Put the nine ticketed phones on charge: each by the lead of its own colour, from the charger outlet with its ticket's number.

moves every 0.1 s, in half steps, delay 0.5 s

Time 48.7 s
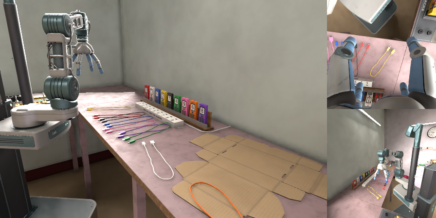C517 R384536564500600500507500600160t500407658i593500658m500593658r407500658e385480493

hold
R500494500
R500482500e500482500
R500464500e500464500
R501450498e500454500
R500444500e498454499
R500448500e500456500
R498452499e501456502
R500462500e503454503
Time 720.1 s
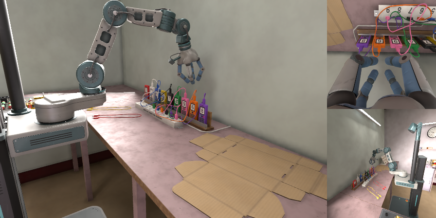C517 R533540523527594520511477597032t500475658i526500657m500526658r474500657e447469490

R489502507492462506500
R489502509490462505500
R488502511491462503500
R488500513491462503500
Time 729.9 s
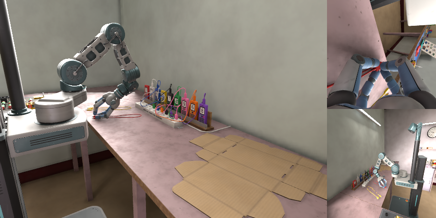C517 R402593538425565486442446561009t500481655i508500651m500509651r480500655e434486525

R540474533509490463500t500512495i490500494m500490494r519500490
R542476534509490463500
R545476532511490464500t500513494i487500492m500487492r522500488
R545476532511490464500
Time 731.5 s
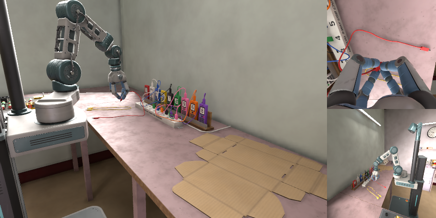C517 R434574560512599506407510535008t500481655i508500651m500508651r480500656e392465511

R544514528519490470500
R533512521515492477500
R522508511509496484500
R509506505
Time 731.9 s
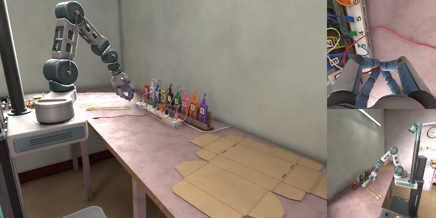C517 R445576567536591520409529530008t500481655i508500651m500508651r480500656e391466514

Rt500524485i472500476m500471476r539501470
R500502500502500501500t500519489i478500483m500478483r533501477
R501500498t500514493i485500490m500485490r526501484
Rt500509496i491500494m500491494r520501489
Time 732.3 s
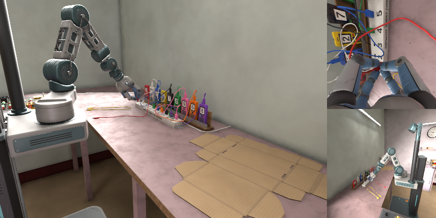C517 R454578574552579534415544529008t500481655i508500651m500508651r480500656e395468520

R502500501t500511495i489500493m500488493r522501488
R510506501500498500500t500513494i487500492m500487492r523501487
R522510503499494498500m500486491
R539516503499492498500r523501486
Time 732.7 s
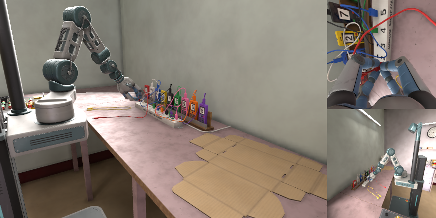C517 R456579575554576536416546529008t500481655i508500651m500509652r480500656e395469521

R548520506498490499500
R546520506498492499500t500515493i486500491r524500487
R538516505t500517491i484500489m500483489r526500484
R525512501t500515493i486500491m500485491r524500487
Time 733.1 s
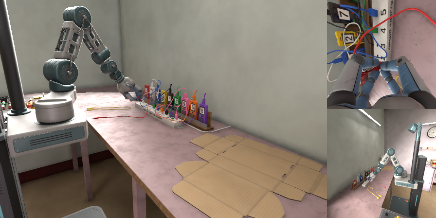C517 R456579575554576536416546529011t500480655i509500652m500510652r480500656e396469521

R520508496
R516504490
R513500485
R512500483
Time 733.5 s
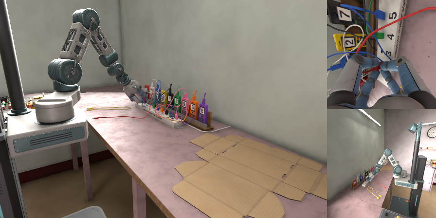C517 R466583576553576538415547523011t500480655i509500652m500509652r480500656e406472524

R511500484
R510504488
R507508490
R504512495
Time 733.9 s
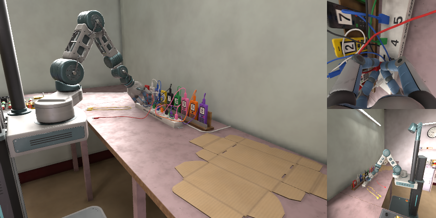C517 R470585575553576538415547523010t500480655i509500652m500509652r480500656e410473525

R501514498
R501516498t500518490i481500487m500480486r530500481
R499518498t500522488i476500483m500476482r535500477
R499518498t500525485i472500478m500471477r539500472
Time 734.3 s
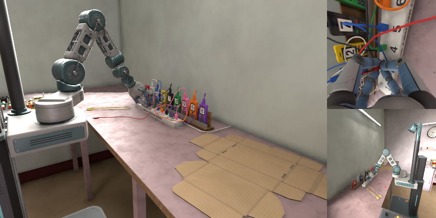C517 R472585572553576539415547523010t500480656i509500652m500509652r480500656e412473523

Rt500528482i468500473m500468472r543500466
Rt500531479i465500468m500465467r546500461
Rt500532477i464500465m500463464r547500458
Rt500532478m500463465
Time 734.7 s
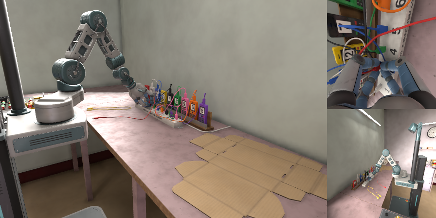C517 R473586572553575539415548523010t500480655i509500652m500509652r480500656e414474524

R499514498t500531478i464500466
R499510498
R499502498
R499496498
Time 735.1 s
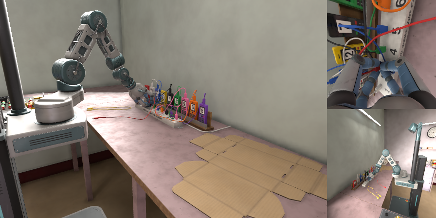C517 R473586572554574540416548523008t500481655i508500651m500508652r480500656e414474524

R501494498
R501492498t500529480i466500469m500465468r545500462
R500492500t500525485i472500477m500471476r540500470
Rt500520489i478500483m500477483r534500477
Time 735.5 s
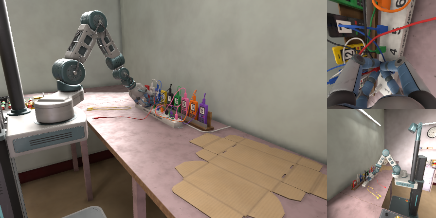C517 R473586572554575539416548523007t500481654i508500651m500508652r480500656e414474524

Rt500515493i484500490m500484489r527500484
Rt500513494i487500492m500486491r524500486
hold
hold
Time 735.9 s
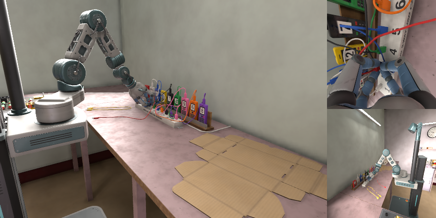C517 R473585571553576539415547523007t500482654i508500651m500508652r480500656e413473523

R499502502
hold
hold
hold
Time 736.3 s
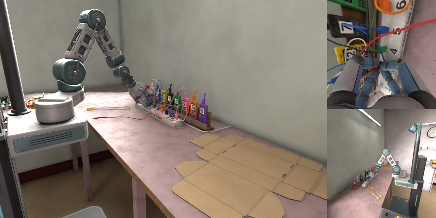C517 R473585571553576538415547523010t500480655i509500652m500509652r480500656e413472523

R500502500
R502506501
R502512501
R500516500
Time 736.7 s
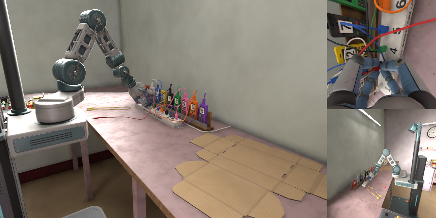C517 R473585572553576538415547523010t500480655i509500652m500509652r480500656e413473523

R499516498
R499518498t500518490i481500486m500480486r530500481
Rt500522488i476500482m500475482r535500477
Rt500525485i472500477m500471477r539500472
Rt500528482i468500472m500468471r543500466
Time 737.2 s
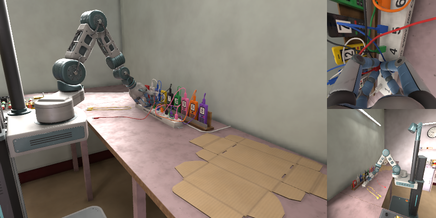C517 R473586572553576539415548523010t500480655i509500652m500509652r480500656e414473524

Rt500531479i465500467m500464466r546500460
Rt500532478i464500465m500463464r548500458
R499512498
R499508498
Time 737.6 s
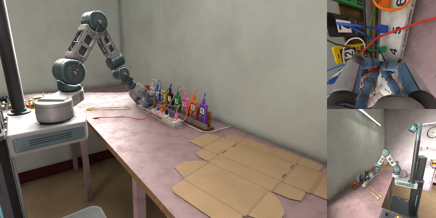C517 R473587572554575539416548523009t500481655i508500652m500509652r480500656e414474525

R499502498
R499496498
R499492498
R500490500t500529481i466500469m500465468r546500462
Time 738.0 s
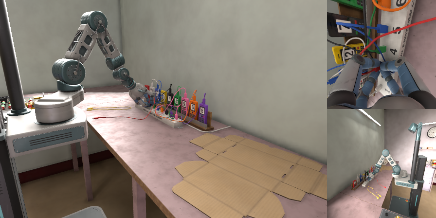C517 R473587572554575539416549523007t500482654i508500651m500508652r480500656e414474525

Rt500525484i471500476m500471475r540500469
R500498500t500520489i478500483m500477482r534500477
Rt500515493i484500490m500483489r527500484
Rt500513494i487500491m500486491r524500486
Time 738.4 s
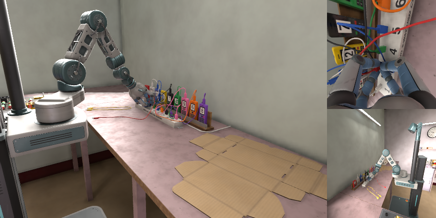C517 R473586572553576538415548523007t500482654i508500651m500508652r480500656e414473524

hold
hold
R500502500501498496500e497506503
R501506498504496495500e499510502
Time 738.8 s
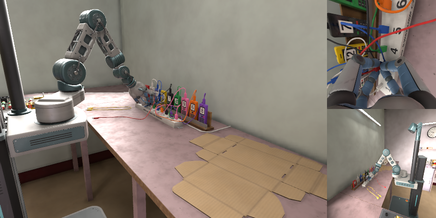C517 R473585572553576538415547523008t500481655i508500652m500509652r480500656e413472523

R500508500504498495500
R500508500
R500508500
R500506500
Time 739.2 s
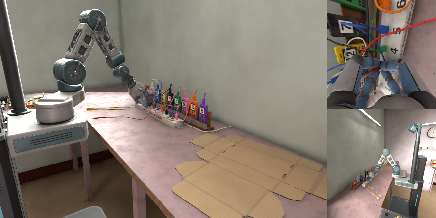C517 R473585572553576539415548523010t500480655i509500652m500509653r480500656e413472523

Rt500516492i483500489m500483488r527500484
Rt500520489i478500485m500478484r532500479
Rt500523486i474500480m500473479r537500474
Rt500526483i470500475m500469474r541500469
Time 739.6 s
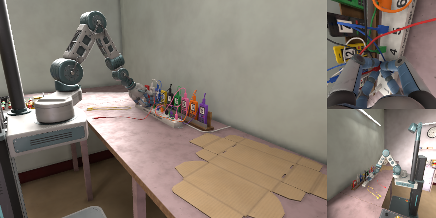C517 R473586572554573541416550523010t500480655i509500652m500509653r480500656e413474524

Rt500531479i465500467m500464466r546500460
R499504498499496502500t500532478i464500465m500463464r548500458
R499504498499494502500t500531478
R498504499499502502500
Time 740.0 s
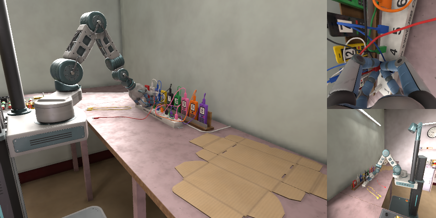C517 R473587572555573541416550523009t500481655i508500652m500509652r480500656e413474524

R498504501499512502500
hold
hold
R501504498500498500500
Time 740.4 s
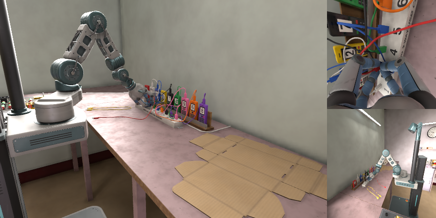C517 R473587572554573542416550521007t500482654i508500651m500508652r480500656e414474524

R499504498500494500500
hold
hold
hold
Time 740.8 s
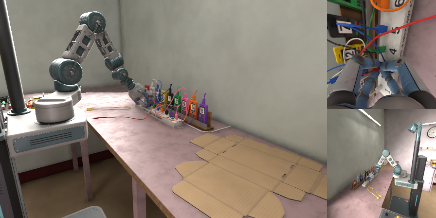C517 R473587572556573539417550525007t500482654i508500651m500508652r480500656e412475525

R500502500498496501500
R501500498498494501500
R501498496499488502500
R503496497500484500500t500526483i469500472m500468471r544500465
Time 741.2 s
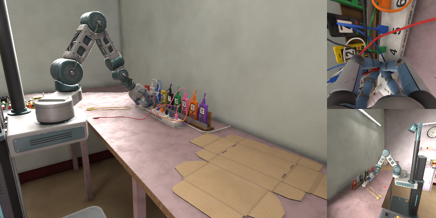C517 R473587572555573541417550523007t500482654i508500651m500508652r480500656e413474524

R503500497500486500500t500522488i475500480m500473479r538500473
R500504500500490500500t500521488i475500481m500474480r537500474
R500506500t500517492i481500487m500480486r531500481
R500508500501498502500i482500487m500481486r530500481
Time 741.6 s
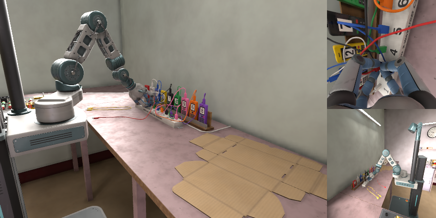C517 R473587572553573542416550520007t500482654i508500651m500508652r480500656e414474524

Rt500520489i477500483m500476482r535500477
Rt500524485i472500477m500471476r540500471
Rt500527482i468500472m500467471r544500465
Rt500530479i465500467m500464466r547500460
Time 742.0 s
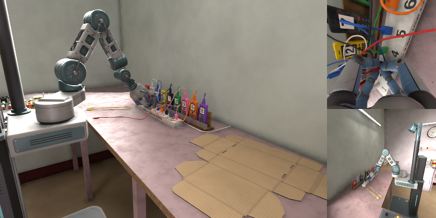C517 R473586571550573547414550512008t500482654i508500652m500509652r480500656e418473521

Rt500531478i464500465m500463464r548500457
R498504499499504502500
R498502499499508502500t500530479
R500498500501510502500
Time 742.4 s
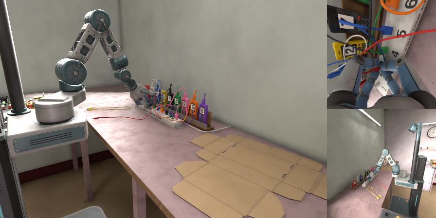C517 R473586571549573548414550512008t500482654i508500652m500509652r479500656e419473521

R500496500501514502500
R499496504501522502500t500528481i466500468m500465467r547500460
R496498505500526500500t500524486i472500476m500470475r541500469
R497502503500518500500t500524485r542500468
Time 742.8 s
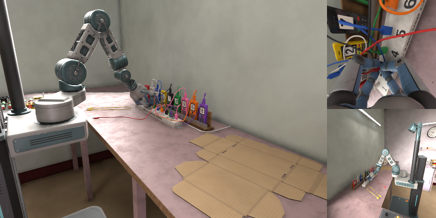C517 R473586571550573547414549514007t500483654i507500651m500509652r479500656e419473521

R500506500t500527482i468500470m500466469r545500462
R501508498500502500500t500523486i472500477m500471476r541500470
R498508499t500518490i479500484m500477483r534500477
R498508499t500516492i482500487m500481486r531500481
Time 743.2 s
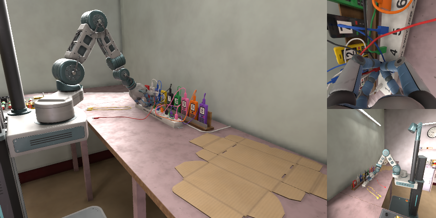C517 R473586572554574541416547525007t500483654i508500651m500509652r479500656e414473522

Rt500520489i477500483m500476482r535500476
Rt500523486i473500478m500471477r540500471
Rt500526483i469500473m500467471r544500465
Rt500531478i464500465m500462463r549500456
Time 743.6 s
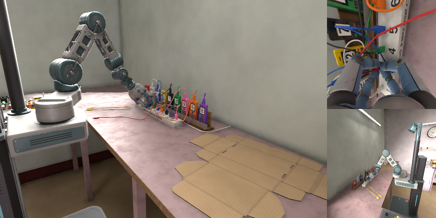C517 R473586572556573538417548530007t500482654i508500651m500509652r479500656e412475525

R501504498r549500457
R500502500t500530479m500463464
R500498500
R501496498498498499500
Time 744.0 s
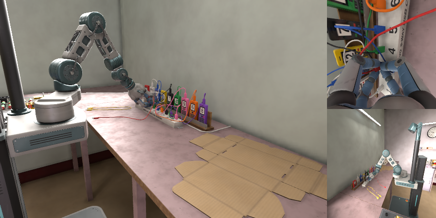C517 R473587572557573538418548530007t500482654i508500651m500509652r479500656e412475525

R503496497498492499500t500527482i466500469m500465467r547500460
R504500495500488500500t500523486i472500476m500470475r542500468
R503504497t500518491i478500484m500476482r536500476
R501506498500496500500t500513494i485500489m500483488r529500482
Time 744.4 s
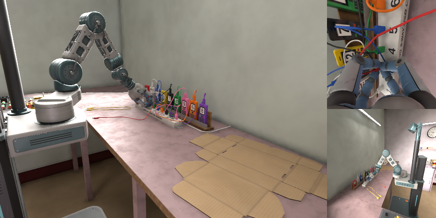C517 R473586572556573538417548530006t500483653i507500651m500509652r479500657e411475525

R500506500500498500500t500511495i487500492m500485491r527500485
R500508500t500516492i481500487m500480486r532500480
Rt500519489i476500482m500475481r537500475
R498508499t500523486i472500477m500470476r542500469
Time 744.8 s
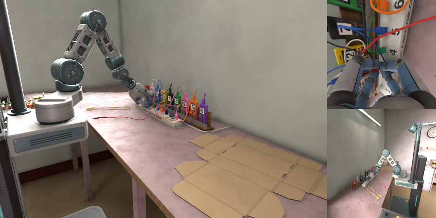C517 R473586571554574540416548525006t500484653i508500651m500509652r478500657e413474523

Rt500525483i469500473m500467471r546500464
Rt500528481i465500468m500463466r549500459
Rt500529479i464500465m500462463r550500455
R498502501t500528480
